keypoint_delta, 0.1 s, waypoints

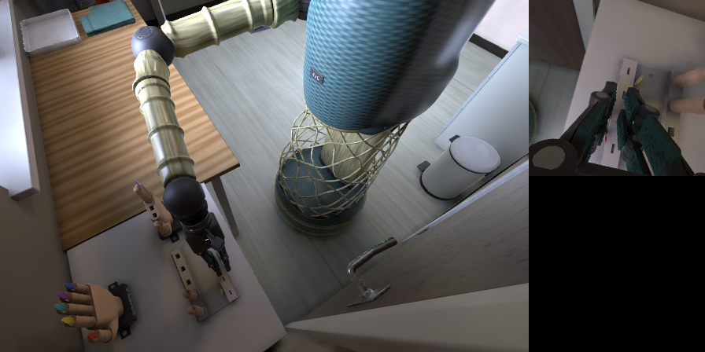R -134 687 144, 22 88 -42, -88 0 -48, 13. Base. Camera 759, -2 86 52, 100 2 0

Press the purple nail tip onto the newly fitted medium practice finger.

R502512500499501501499501501 B499500500
